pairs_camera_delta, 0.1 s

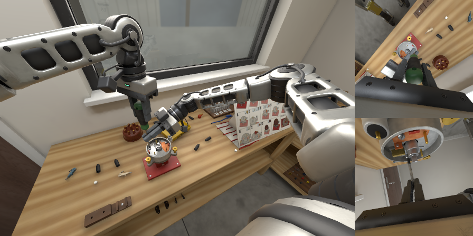R -113 71 437, -77 63 -11, 52 52 -67, 6. L -111 -10 375, 0 79 62, -86 -32 41, 36. Base. Head -27 38. Camera 505, 0 -79 -61

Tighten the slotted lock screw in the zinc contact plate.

R: position x=+0 y=+0 z=+0 rotation rx=-0.1 ry=-0.1 rz=+0.0 grip=+1 | L: position x=+1 y=+2 z=+2 rotation rx=-0.4 ry=+0.3 rz=-0.4 grip=+12
